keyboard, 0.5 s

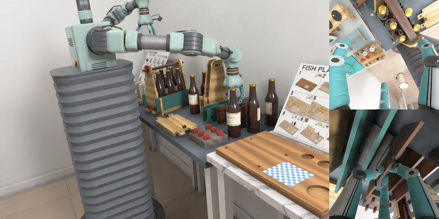R 301 441 1315, 0 100 0, 45 0 -89, 11, tips 0 -8 146, 14 9 148, -14 9 148. L -116 110 1714, 0 100 0, 43 0 -90, 142, tips 0 82 147, 71 -41 147, -71 -41 147. Base. Camera 538, -4 31 95, 99 11 0

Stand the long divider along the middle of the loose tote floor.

R> a15 r75 s5 e10 x11
